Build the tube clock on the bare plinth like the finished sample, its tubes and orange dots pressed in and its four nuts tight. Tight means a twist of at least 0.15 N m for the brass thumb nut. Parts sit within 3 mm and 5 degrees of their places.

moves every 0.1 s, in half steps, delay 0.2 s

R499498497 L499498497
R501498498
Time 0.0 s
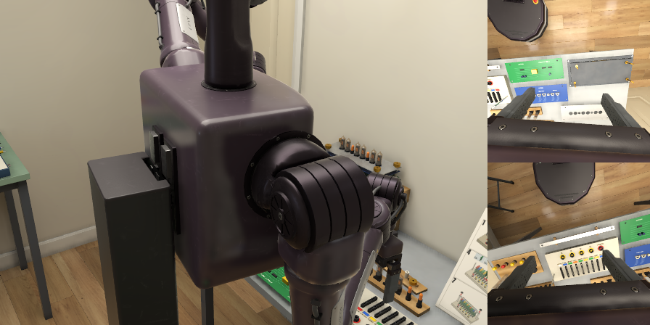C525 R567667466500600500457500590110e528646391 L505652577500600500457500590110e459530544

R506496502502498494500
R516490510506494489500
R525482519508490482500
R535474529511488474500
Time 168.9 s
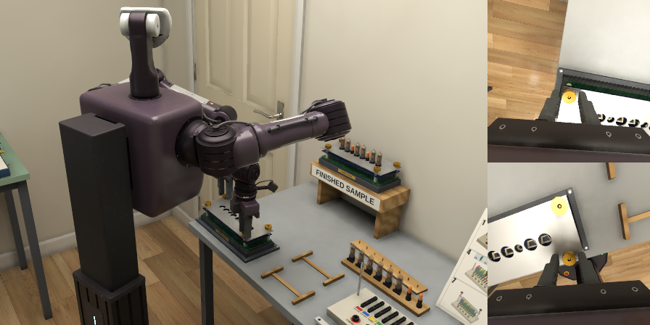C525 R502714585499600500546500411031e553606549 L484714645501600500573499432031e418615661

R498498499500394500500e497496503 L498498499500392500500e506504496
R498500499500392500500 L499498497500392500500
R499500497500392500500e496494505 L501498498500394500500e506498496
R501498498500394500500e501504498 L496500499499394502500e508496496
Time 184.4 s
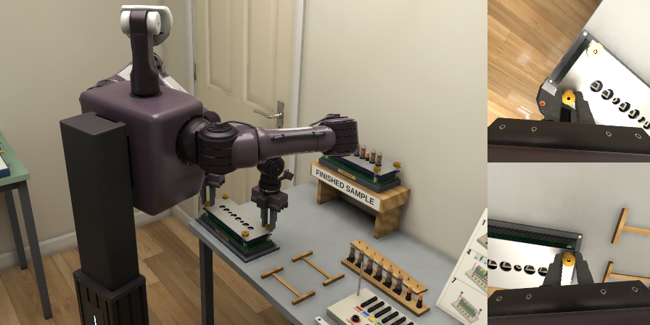C525 R521713594500600500569500428020e557613538 L470714631500600500588500452020e417601661

R494498498500606500500 L493498496499606502500e503500499
R492498497500608500500 L493498496499604502500e500504500
R494498498500606500500e497506503 L493498496499604502500e503502499
R494498498500606500500e498496506 L495498496499604502500e502502501
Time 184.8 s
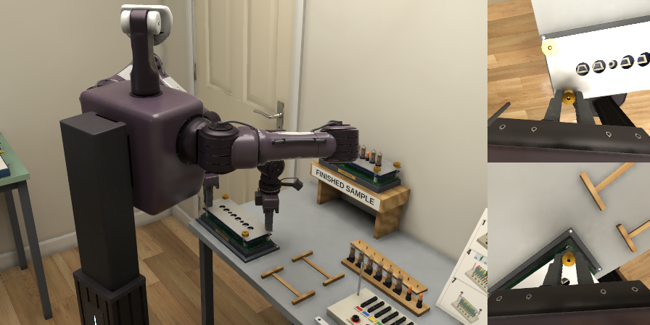C525 R521713594500600500495500400020e558618537 L470714631501600500526500403020e417601661

R494498498500606500500e500490506 L494498498499604502500e502502501
R494498500500606500500 L494498498499606502500
R494498500500606500500e502506501 L494498498499606502500e502502501
R494498500502606501500e498496506 L494498498499604502500
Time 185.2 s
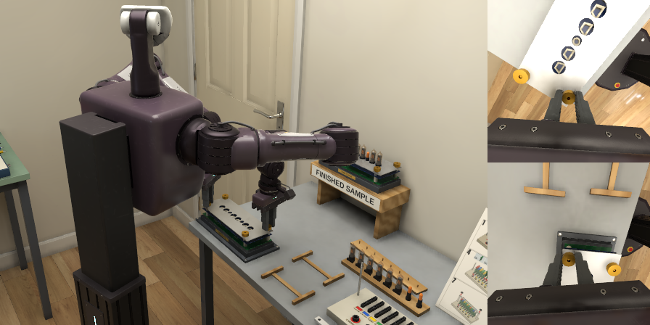C525 R521713594500600500424500436020e558618537 L470714631501600500449500414020e417601661

R496498501502606501511e499494502 L494498498500604500511e500504500
R496498501502606501500 L496498499500604500500
R496498501500600500500 L496498499499596502500
R496498501500562500500 L496498499501560503500
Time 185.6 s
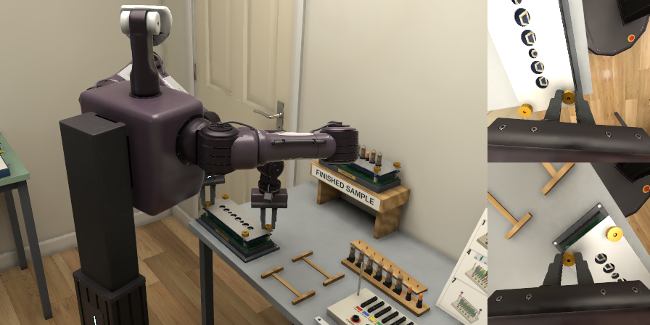C525 R520713594500600500401500511020e558618537 L470714630501600500403501477020e417601661

R498498499500512500500 L497498501500512500500
R499500497500458500500e501486504 L500498500500456500500
R499500497500418500500 L498500499500412500500
R498498499500402500500 L498500499500396500500
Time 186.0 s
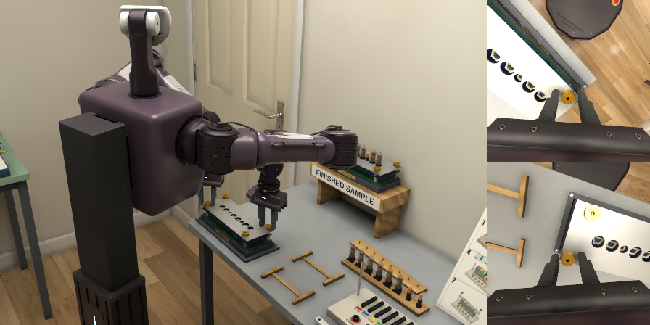C525 R520713594500600500416500554031e558620536 L470714630500600500402500521031e418599660

R498498499500398500500 L498498499501392498500
R498498499500398500500e499482508 L498498499501392498500
R498498499500398500500 L498500499500394500500
R499498497500398500500 L498500499500394500500
